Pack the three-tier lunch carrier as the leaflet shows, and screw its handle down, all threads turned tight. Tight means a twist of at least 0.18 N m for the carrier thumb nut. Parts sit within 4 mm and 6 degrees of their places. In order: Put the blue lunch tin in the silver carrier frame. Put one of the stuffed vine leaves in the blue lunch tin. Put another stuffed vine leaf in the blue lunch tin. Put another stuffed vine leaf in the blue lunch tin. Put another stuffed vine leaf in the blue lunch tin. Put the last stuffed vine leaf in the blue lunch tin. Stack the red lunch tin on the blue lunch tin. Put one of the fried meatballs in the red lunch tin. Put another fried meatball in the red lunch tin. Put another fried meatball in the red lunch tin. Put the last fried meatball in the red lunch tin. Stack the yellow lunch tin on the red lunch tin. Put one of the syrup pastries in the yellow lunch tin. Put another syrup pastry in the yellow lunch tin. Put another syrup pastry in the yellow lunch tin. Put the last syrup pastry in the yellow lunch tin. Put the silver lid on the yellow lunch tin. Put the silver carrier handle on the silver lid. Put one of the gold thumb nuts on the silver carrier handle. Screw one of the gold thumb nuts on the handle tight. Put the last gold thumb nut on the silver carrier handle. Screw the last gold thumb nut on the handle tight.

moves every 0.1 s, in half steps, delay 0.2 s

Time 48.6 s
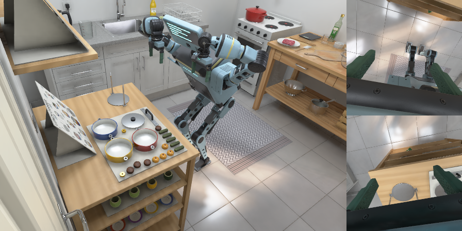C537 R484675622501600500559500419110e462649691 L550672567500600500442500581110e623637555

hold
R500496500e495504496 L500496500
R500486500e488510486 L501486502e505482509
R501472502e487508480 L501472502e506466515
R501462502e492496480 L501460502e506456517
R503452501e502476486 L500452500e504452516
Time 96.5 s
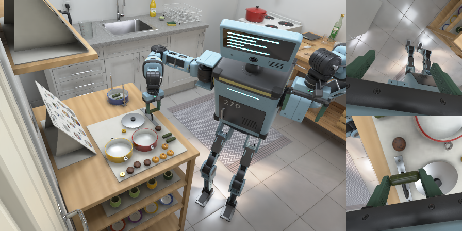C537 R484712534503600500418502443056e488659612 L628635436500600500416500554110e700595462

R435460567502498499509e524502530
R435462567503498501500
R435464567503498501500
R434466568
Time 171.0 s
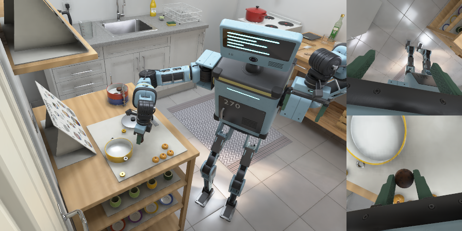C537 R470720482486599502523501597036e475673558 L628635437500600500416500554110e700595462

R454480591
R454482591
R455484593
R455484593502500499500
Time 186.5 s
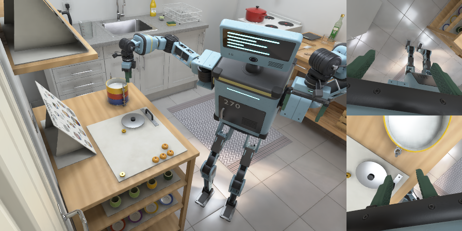C537 R445692580499600498511502599046e505649629 L628634437500600500416500554110e700595462

R554512412e472512476
R555514411
R555514411500498500500
R554518412
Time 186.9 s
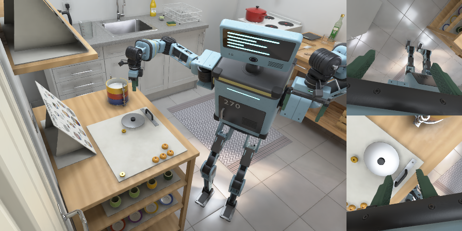C537 R458695560500600499511501599046e501651626 L628634437500600500416500554110e700595462

R554520412
R554520412
R554520414
R554522414
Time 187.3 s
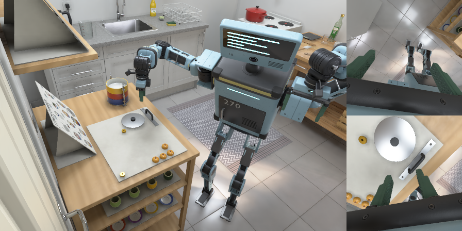C537 R470699540500600499510501600046e492654616 L628635437500600500416500554110e700595462

R554524414499498498500
R552524413
R552526413500498500500
R553528414e473534404
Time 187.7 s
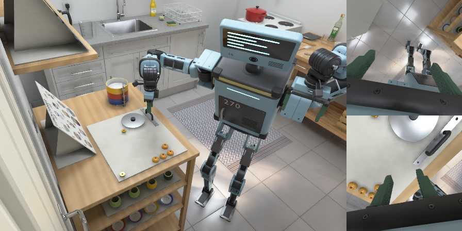C537 R483704521501600499509501600046e482662601 L628635437500600500416500554110e700595462

R553530414
R553528414
R554532416
R552534417500498500500
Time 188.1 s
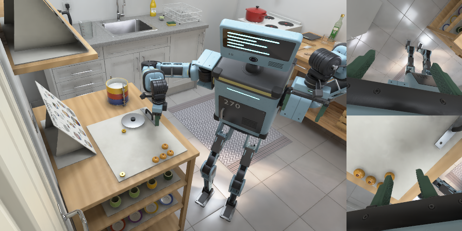C537 R495710502501600499508501600046e476670579 L628635437500600500416500554110e700595462

R550538418
R549542421
R540542434
R527538457e512516458
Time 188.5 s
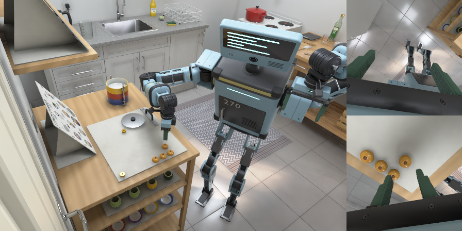C537 R506718484501600500507500600046e477678557 L628635436500600500416500554110e700595462

R515526477
R504510491
hold
hold
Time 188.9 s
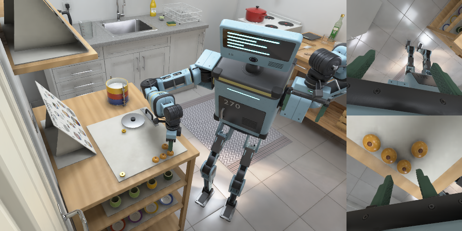C537 R512725476501600500508500600046e480682546 L628635436500600500416500554110e699595462

hold
hold
R500516500500498500495
R500532500
R501546502
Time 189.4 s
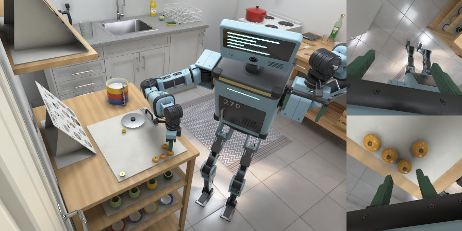C537 R512725476501600499507501600044e480683546 L628635437500600500416500554110e700595462

R500552500
R500546500
R500530500
hold
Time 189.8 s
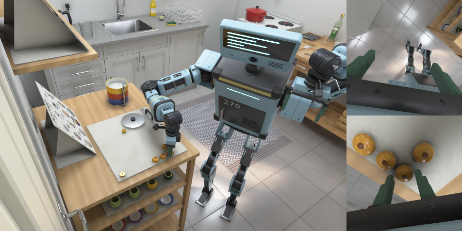C537 R512735476501600500507500600041e480687547 L628635437500600500416500554110e700595462

R500504500
R500500500
hold
R500500500500500500497
R500500500500500500496
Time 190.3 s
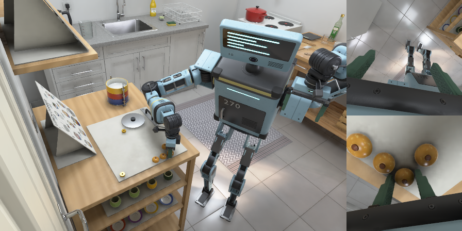C537 R512738476501600500507500600041e481688547 L628635437500600500416500554110e700595462

hold
R500500500500500500497
hold
hold
hold
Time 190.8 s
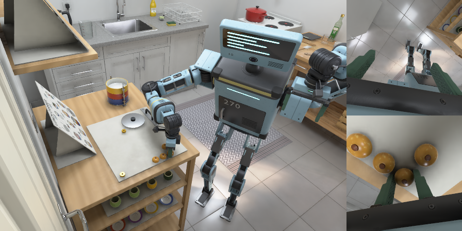C537 R512738476501600500507500600036e481688547 L628635437500600500416500554110e700595462

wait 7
R500500500500500500497
R500500500500500500496
R500496500500500500509
R500478500500500500497
R497458504
R484442522
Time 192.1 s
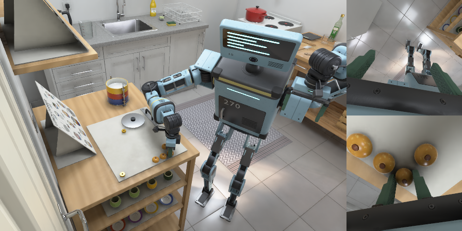C537 R512737476501600500507500600033e481688547 L628635437500600500416500554110e700595462

R469434545500500500496
R457440565500500500509
R452452577499498498497
R448458583500498500496
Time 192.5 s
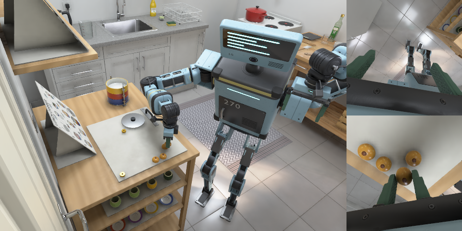C537 R507724482501600499507501600030e478683552 L628635436500600500416500554110e700595462

R446460584502500499509
R445462582502500499500
R445466582500498500497
R445468585500498500509
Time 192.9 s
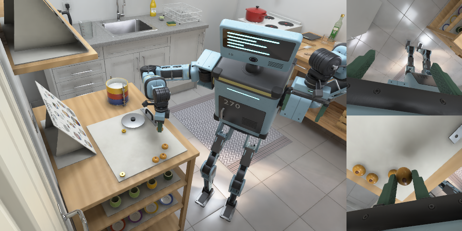C537 R495715500501600499506501600030e476675572 L628635437500600500416500554110e700595462

R445468585
R445468585
R445470585
R443472586
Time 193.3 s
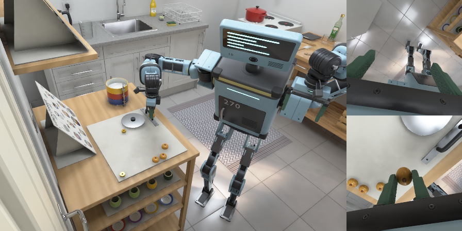C537 R483708519501600498505502600030e479666594 L628635437500600500416500554110e700595462

R443472586503498501500
R444474587e541470558
R444476587e542478555
R443476586e541478549
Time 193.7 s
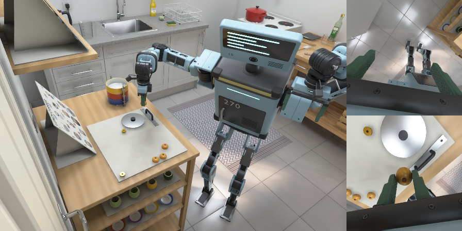C537 R470701538501600499504501600031e488656611 L628635437500600500416500554110e700595462

R443476586e536482540
R444482587500498500500e533488533
R444482587
R444484587
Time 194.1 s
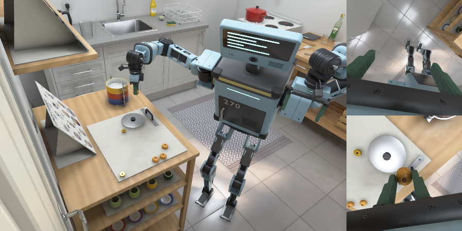C537 R457696557500600499504501600031e497652622 L628635437500600500416500554110e700595462

R442486588
R442492588
R442498588e505502504
R443508586501498502500e498506501
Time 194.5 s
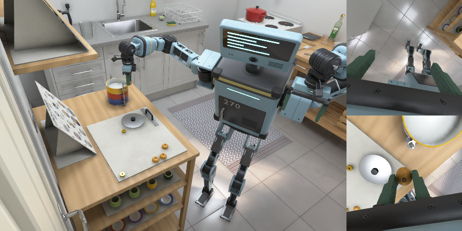C537 R444693576500600498503502600031e502649627 L628635437500600500416500554110e700595462

R448520578e497508499
R464532552e496504497
R483538524
R495524507
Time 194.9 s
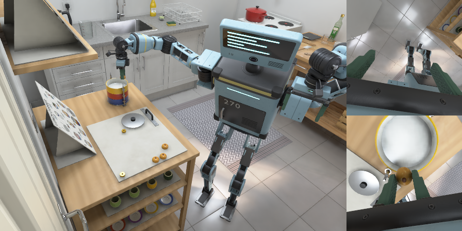C537 R432696594500600498502502600031e502650627 L628635437500600500416500554110e700595462

R498508501
hold
hold
R501518497
R501540497
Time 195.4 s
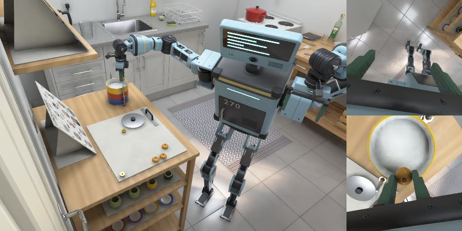C537 R431700596500600499502501600031e502650627 L628635437500600500416500554110e700595462

R502558499
R502564499
R502554499
R500536500
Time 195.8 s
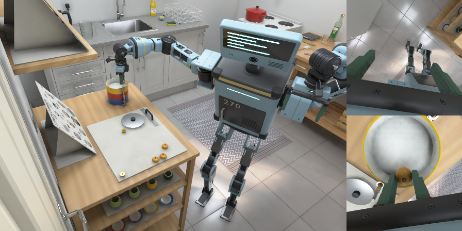C537 R431708596500600499502501600031e502650627 L628635437500600500416500554110e700595462

R500516500
R500504500
R500502500500500500509
hold
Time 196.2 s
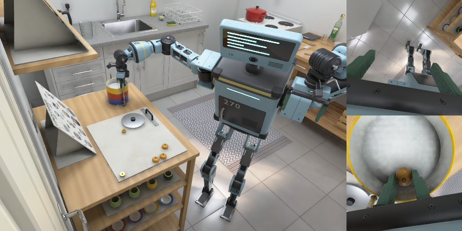C537 R431716596500600499502501600031e502651627 L628635437500600500416500554110e700595462

hold
hold
R500502500500500500510
hold
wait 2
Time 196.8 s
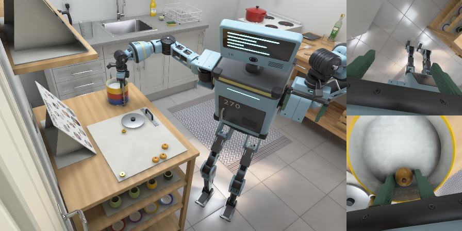C537 R431717596499600499502501600041e502651627 L628635437500600500416500554110e700595462

R500488500
R500468500e501500502
R500444500e501500502
R499420498e500498500
R509412486500500500506
